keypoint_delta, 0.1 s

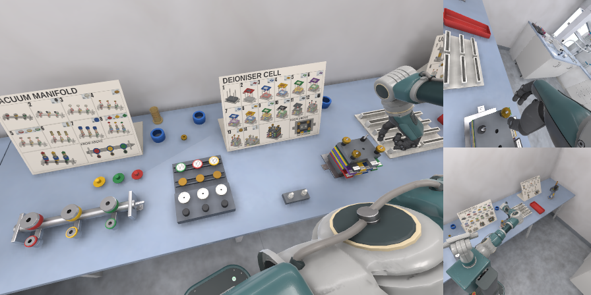R 551 538 398, 0 100 1, 85 0 -53, 34, tips 15 22 124, 24 71 125, 6 71 125, -10 41 63, -21 39 59. Base. Head -27 55. Camera 714, 0 82 57, 100 0 0

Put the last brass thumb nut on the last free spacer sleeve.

R500498501500501499500501499t500500500i500500500m500500500r500500502l501500501
